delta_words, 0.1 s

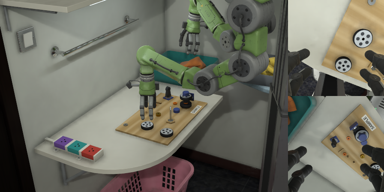R 192 645 1843, -19 98 4, 25 9 -96, 93, tips 18 -57 147, 18 52 147, -18 52 147, -18 -52 147. L -15 793 1469, 0 100 0, 14 0 99, 92, tips 18 56 147, 18 -52 147, -18 -52 147, -18 52 147. Base. Camera 1697, -2 44 90, 100 4 0

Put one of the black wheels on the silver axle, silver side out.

R left 61 up 25 near 27 tipaway 1 ccw 12 tipleft 7 close 11t500507500i500496500m500496500r500504500 L right 38 down 40 away 7 tipaway 0 close 14t500493500i500509500m500509500r500491500 B500500500
